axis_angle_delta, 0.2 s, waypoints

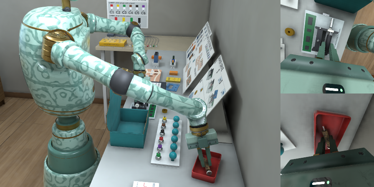R 623 -461 24, 22 -28 -94, 97 -1 23, 15. L 376 5 56, -4 -26 -96, -99 16 -1, 15. Base. Camera 352 -1306 721, 2 90 -43, 100 -2 0

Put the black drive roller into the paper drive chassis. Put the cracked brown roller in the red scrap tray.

right position: 0.1 0.0 0.0; gripper: 0.0
left position: 0.0 0.1 -1.3; rotation: -0.72 0.68 0.11 0.3; gripper: 0.0
base: 0.0 0.0 0.0
